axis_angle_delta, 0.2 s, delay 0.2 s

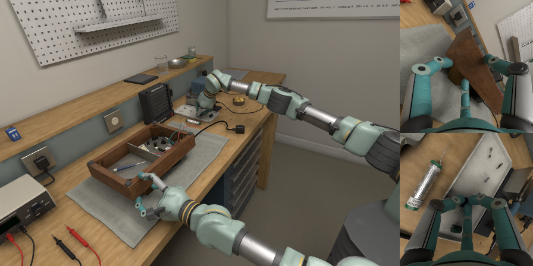R 484 -829 22, 27 -46 -84, -60 -77 22, 8, tips 0 -12 147, 12 7 143, -8 8 145. L 739 -312 80, 69 -73 -3, 1 -3 100, 61, tips 0 44 147, 30 -21 146, -29 -20 145. Camera 636 157 543, -12 -83 -54, -98 19 -7

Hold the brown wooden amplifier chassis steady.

right position: -0.2 0.3 1.8; rotation: -0.81 0.58 0.11 0.1; gripper: 0.0; thumb: 0.0 0.4 -0.2; index: 0.3 0.1 0.0; middle: 0.4 -0.7 -0.3
left position: 0.0 -0.1 0.0; rotation: -0.48 -0.73 0.49 0.2; gripper: 4.7; thumb: 0.0 -1.2 -0.2; index: -0.4 0.9 -0.2; middle: 0.3 0.8 -0.1
